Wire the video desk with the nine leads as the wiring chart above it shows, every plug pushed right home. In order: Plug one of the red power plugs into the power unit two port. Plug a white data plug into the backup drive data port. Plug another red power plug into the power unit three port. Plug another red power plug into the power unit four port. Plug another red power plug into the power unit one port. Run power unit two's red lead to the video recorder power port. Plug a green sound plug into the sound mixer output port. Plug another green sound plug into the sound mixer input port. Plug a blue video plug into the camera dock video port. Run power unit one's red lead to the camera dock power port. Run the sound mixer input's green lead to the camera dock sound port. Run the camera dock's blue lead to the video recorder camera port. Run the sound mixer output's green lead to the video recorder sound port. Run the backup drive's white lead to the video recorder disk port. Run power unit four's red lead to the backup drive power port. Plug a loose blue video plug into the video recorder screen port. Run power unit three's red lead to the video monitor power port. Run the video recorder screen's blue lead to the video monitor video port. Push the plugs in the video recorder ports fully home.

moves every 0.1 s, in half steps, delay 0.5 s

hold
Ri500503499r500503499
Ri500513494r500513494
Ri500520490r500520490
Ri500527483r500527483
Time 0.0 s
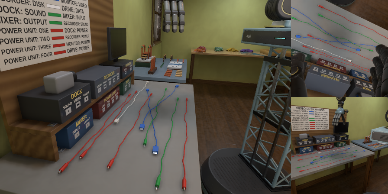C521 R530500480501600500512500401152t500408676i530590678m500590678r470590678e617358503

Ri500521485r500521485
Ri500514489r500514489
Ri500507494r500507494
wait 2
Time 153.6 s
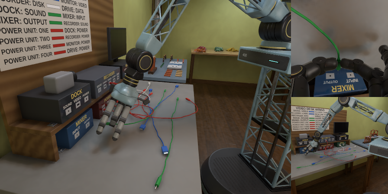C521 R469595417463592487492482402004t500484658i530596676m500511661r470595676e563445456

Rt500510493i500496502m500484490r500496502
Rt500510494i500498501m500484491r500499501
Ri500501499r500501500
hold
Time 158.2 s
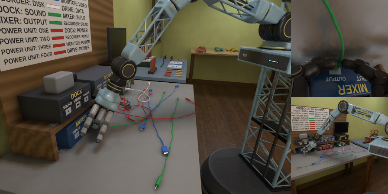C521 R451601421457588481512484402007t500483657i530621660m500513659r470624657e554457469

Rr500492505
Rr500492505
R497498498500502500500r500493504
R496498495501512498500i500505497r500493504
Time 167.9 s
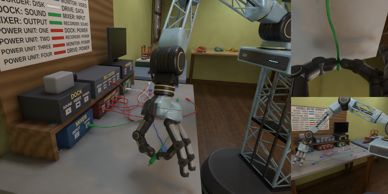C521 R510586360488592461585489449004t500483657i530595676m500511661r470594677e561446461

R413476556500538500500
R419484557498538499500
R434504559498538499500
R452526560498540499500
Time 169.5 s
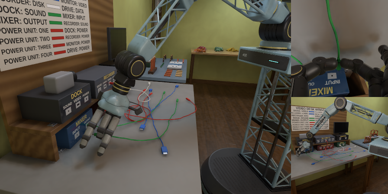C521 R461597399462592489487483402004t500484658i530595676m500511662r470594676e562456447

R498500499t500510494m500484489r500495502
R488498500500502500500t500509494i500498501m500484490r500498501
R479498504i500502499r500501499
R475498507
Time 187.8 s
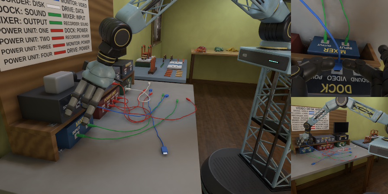C521 R450570408462592504488499401014t500478658i530595677m500515661r470594676e566445449

R486502504499498502500t500516491m500475484
R486502504t500518490m500473482
Rt500520489m500470480
Rt500520488m500469479
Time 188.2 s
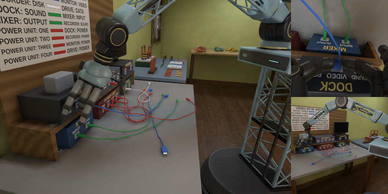C521 R448569408462592504488499401014t500478658i530595677m500515661r470594676e564448450

hold
hold
hold
hold
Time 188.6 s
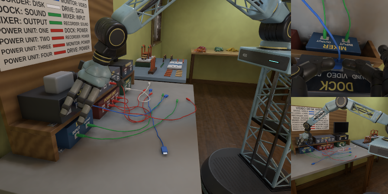C521 R447570409461592503489499401014t500478658i530595677m500515661r470595676e564448450

R495500501t500517491m500474484
R497500501t500507497m500489495
Rt500499500m500499500
Rm500501500
Rt500499500
Rt500499500m500501500
Rt500497500m500502500
Rt500494500i500509496m500507499r500507497
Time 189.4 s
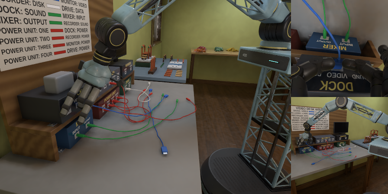C521 R447570409461592503489499401014t500478658i530595677m500515661r470595676e564447450

Rt500494500i500517491m500508499r500520489
Rt500498500i500521487m500504499r500518490
Rt500501500i500516489r500522484
R502500501t500503500i500513490m500499500r500514489
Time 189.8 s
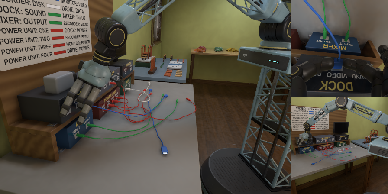C521 R447570409461592503490499401018t500476658i530595677m500518661r470595676e564448451

R502500501
R504502500498502499500i500505495
R510508499496506495500
R514510499492508493500i500504496
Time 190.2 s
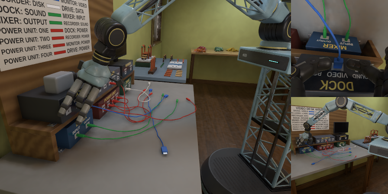C521 R447570409461592503489499401029t500472658i530613667m500524660r470612667e564448451

R516512500492508493500
R513508501493506496500t500502500i500505496m500497500r500501499
R504504500t500505500m500495500
R499500502498500499500m500495500
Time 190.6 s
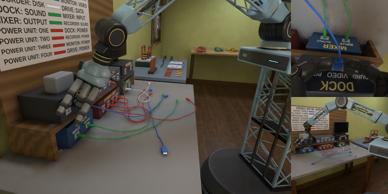C521 R447570409462592503488498401026t500474658i530621660m500523660r470624658e564448451

R496502502t500504500m500495500
Rt500503500m500495500
R497500501t500503500
R497498501t500504500
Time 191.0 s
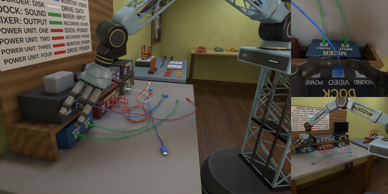C521 R450572408465594500483494402025t500475658i530621660m500523660r470624657e563447452

R497498501t500502498i500499501m500495497r500498502
R495498501t500500499i500500499m500499500r500500501
R491498500t500501500m500501501
R487498499i500501499
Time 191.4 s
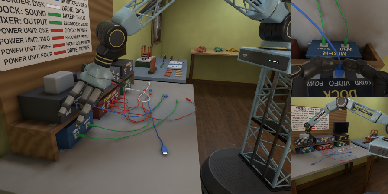C521 R450573409465594499483493402013t500480658i530624657m500516660r470625657e563448453

R486498501i500503497m500502501
R485496503t500501500i500503497
R486496504t500502500i500504496
R492498502t500498500i500503497m500505501
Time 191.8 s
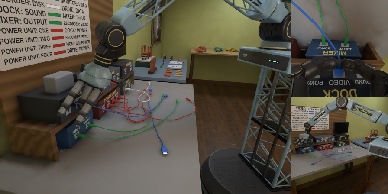C521 R449572409466594499483493402008t500482657i530623659m500513659r470624657e562449453

R504498500t500497500m500506501
R513500498t500496500m500507501
Ri500503497
Rt500499500m500501500
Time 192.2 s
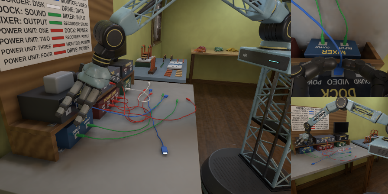C521 R448572408466594499483493402009t500482658i530620661m500514660r470624657e562450453

Ri500503497m500498499
Ri500503497
R502498501i500503497m500498500
Ri500503497
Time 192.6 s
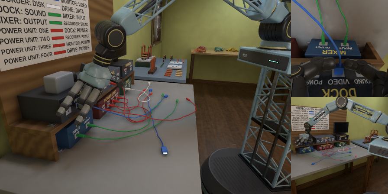C521 R449572408465594499483493402016t500480658i530620661m500519660r470624657e563448453

R502500501
R503500502t500501500i500509493m500499500
R502500501500498500500t500504500m500496500
R499500502t500504498i500507494m500493497r500498501
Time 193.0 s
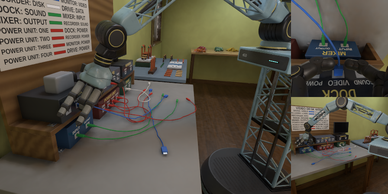C521 R450572408465594499483493402018t500479658i530617663m500520660r470624657e563448453

R496500502t500501500i500504496m500499500r500500499
Rt500502500m500499500r500501499
R497498501t500505498i500501499m500491496r500498502
R495500501t500500501i500504497m500500501r500501500
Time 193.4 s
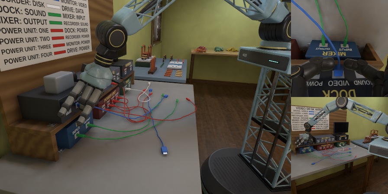C521 R450572408465594499483493402016t500479658i530619662m500518660r470624657e563447453

R493500500t500501500m500498500
R490498501t500499501m500504502
R488496500t500499501
R486496501m500504502
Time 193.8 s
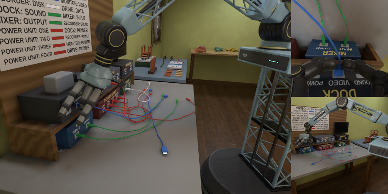C521 R450572409465594499484493402010t500482657i530621660m500515660r470624657e563448453

R483496502t500499502
R482496503
R482496503t500500502m500499500
Rt500498502m500501500
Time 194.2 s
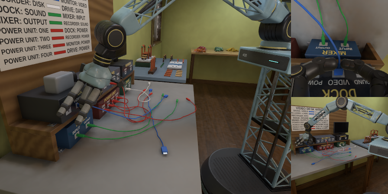C521 R449572409466594499484493402005t500484657i530624658m500512659r470625657e562449453

R495498501t500495502m500503499
R507498500
R510500499t500495502
hold
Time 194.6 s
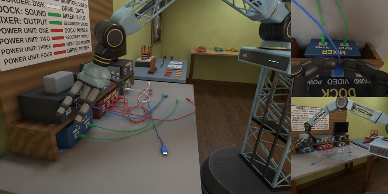C521 R449572408465594499483493402010t500483657i530625657m500516661r470625657e562450453

Rt500500499
R502500501
R504498498t500501499
R509484496
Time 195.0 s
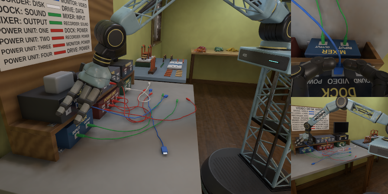C521 R449572409465594499483493402016t500479659i530625657m500518660r470625657e563448453

R519470499500502500500t500499500m500502500
R540456511505508499500
R561452523511516497500
R576470541513524498500
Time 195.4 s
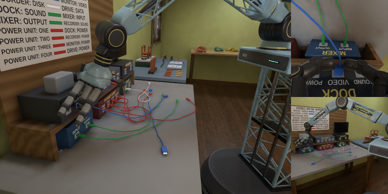C521 R450572408465594499484493402017t500478658i530625657m500519660r470625657e563448453

R582496563513530498500
R581518576514532496500
R578526577512530495500
R578530577509530496500e533476470
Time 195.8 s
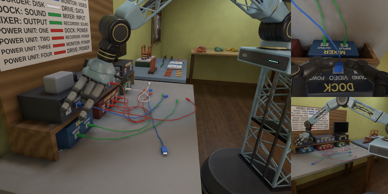C521 R454567409465594501481494402019t500478658i530625657m500520660r470625657e566441452

R574528579508528498500
R575530578506528497500
R577532579507526495500
R577530579506526497500
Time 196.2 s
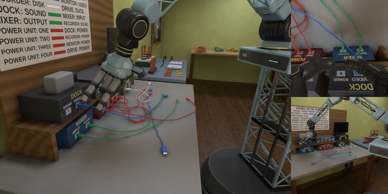C521 R470564421468594515463502407020t500478658i530625657m500521660r470625657e577429446

R578528577504526498500
R579526575504526498500
R581524576504524498500
R582522574503522499500
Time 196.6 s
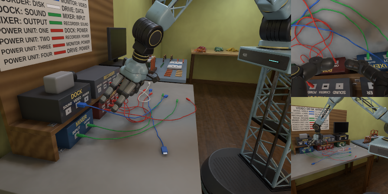C521 R489571439474593527443508418020t500478658i530625657m500521660r470625657e585423441

R581520576503520499500
R582520574501520498500
R584518575500520500500
R583516577499518502500
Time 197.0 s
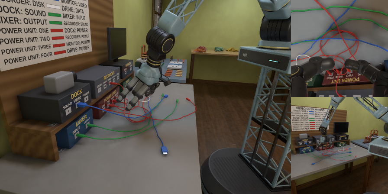C521 R506577455481592533429510431020t500478658i530625657m500521660r470625657e589420439

R584514575498516503500
R583512577500514504500
R583510577500512504500
R583510577498512503500
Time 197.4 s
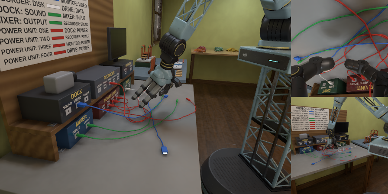C521 R523581471486592536419510442020t500478658i530625657m500521660r470625657e592417439

R582512579497512505500
R582514579498510508500
R583518577498510508500
R581526576497510510500
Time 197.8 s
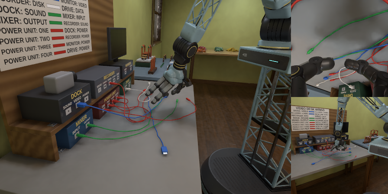C521 R539584485487592536413507451020t500478658i530625657m500521660r470625657e593416438

R573538574496512511500
R553550553496510511500
R530554529497508510500
R512538511499504506500
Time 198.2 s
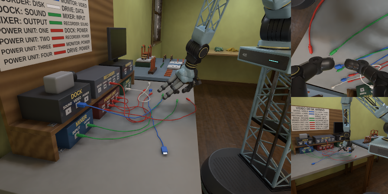C521 R556586502485592536409502458020t500478658i530625657m500521660r470625657e593416438

hold
hold
hold
R499516502
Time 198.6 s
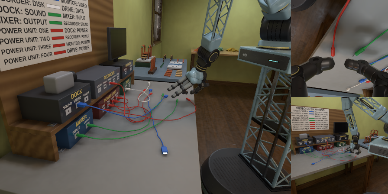C521 R571594516480592534407493465020t500477658i530625657m500521660r470625657e583428437

R501530503
R501534503500502500500
R501526503
R501516503
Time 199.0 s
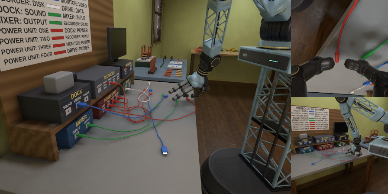C521 R572599517478591534406490467020t500477658i530625657m500521660r470625657e579435436

R500510500t500502501m500498500
R498512499t500503501m500495500
Rt500503502
Rm500495500
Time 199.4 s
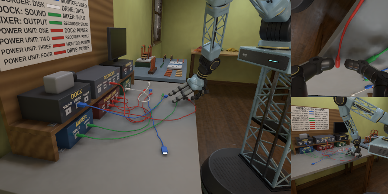C521 R572604518479591534406490467020t500477658i530625657m500521660r470625657e575442435

Rm500495500
R495510497t500501503
Rm500495500
Rt500497502m500499500
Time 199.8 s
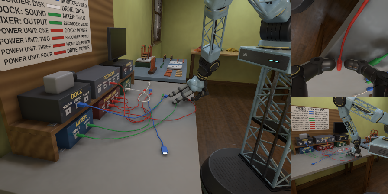C521 R573605518480592535406491468015t500481655i530625657m500519660r470625657e574443435

Rt500503499i500496503m500489494r500498502
Rt500511495i500493506m500479486r500495505
Rt500516492i500493506m500473480r500491508
Ri500492506r500492507
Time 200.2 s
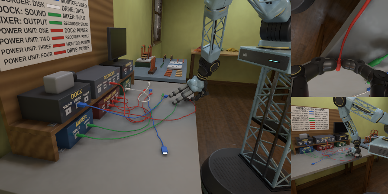C521 R573605518480592535406491468007t500483655i530625657m500513660r470625657e574443435

Rt500517492i500492506m500472480r500492506
Ri500492506r500492506
Ri500492506m500471479
Rt500518491r500498501
